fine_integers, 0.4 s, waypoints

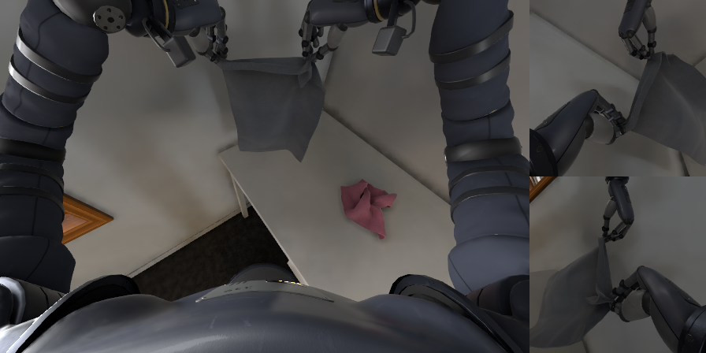R 556 -101 1260, 49 8 -87, 37 88 29, 0, tips 16 37 124, 23 52 126, 4 52 127, -12 47 121, -27 49 109. L 553 99 1261, 53 -5 -85, -61 66 -43, 1, tips 14 -36 125, 21 -52 126, 4 -53 126, -12 -47 121, -28 -49 109. Base. Head 0 57. Camera 121 0 1437, 54 0 -84, 0 -100 0
55574,-10113,126019,6142,25728,2707,0,1609,3698,12389,2261,5205,12605,403,5192,12659,-1249,4687,12128,-2734,4899,10917,55324,9871,126133,-10573,24088,-3729,141,1383,-3634,12461,2083,-5243,12622,351,-5308,12631,-1243,-4701,12142,-2796,-4903,10932,0,0,0,-6,9944

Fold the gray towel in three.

55402,-10214,126102,6133,25710,2706,0,1667,5355,11783,2024,3958,12093,458,4475,12304,-1248,4674,12122,-2802,4935,10910,55219,9784,126241,-10561,24068,-3726,0,1681,-5618,11731,1969,-3980,12183,385,-4671,12330,-1239,-4721,12111,-2771,-4955,10928,-5638,505,-1879,-3,9945
